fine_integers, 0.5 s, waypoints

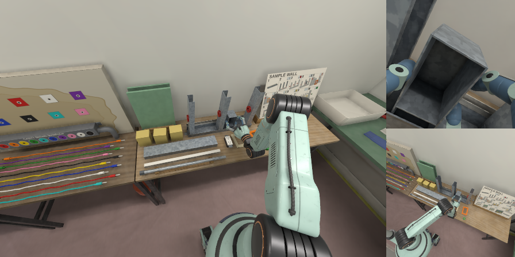R 603 -201 89, 99 7 -8, 7 -100 1, 52, tips 0 -48 146, 20 17 144, -21 17 144. Base. Head -12 50. Camera 45 194 759, 63 -13 -77, -21 -98 0
60293,-20096,8941,-22769,-870,-21069,5169,0,-4850,14645,1983,1724,14413,-2094,1666,14404,0,0,0,-2084,8741

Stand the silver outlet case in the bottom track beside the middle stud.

60260,-20085,8559,-22715,-968,-20974,6430,0,-5613,14638,3018,2238,14479,-3111,2171,14457,-11,10,0,-2078,8742
